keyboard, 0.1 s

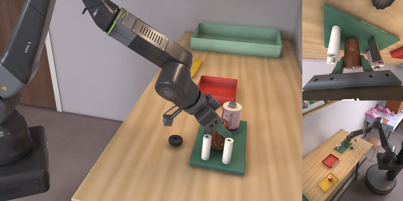R 204 508 734, 67 73 15, -21 0 98, 48. Base. Camera 1372, 0 49 87, 100 0 0

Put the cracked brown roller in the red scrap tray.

> r15 w1 x10
